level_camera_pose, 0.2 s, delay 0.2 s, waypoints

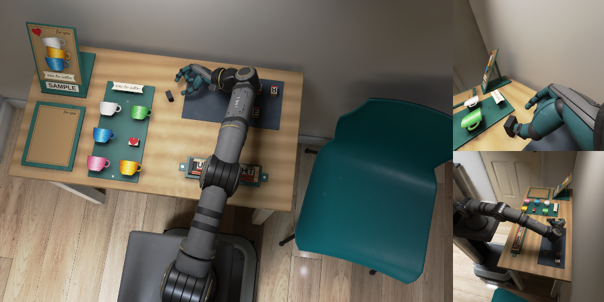R -126 1208 509, -75 56 -35, -42 0 91, 20, tips 13 17 104, 13 62 105, 5 36 62. Base. Camera 2068, 1 97 25, 100 -1 0
R468802377425556465458500591020t500500500i500500500m500500500 B500500500

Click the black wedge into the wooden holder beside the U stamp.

R462803374424556466459500591020
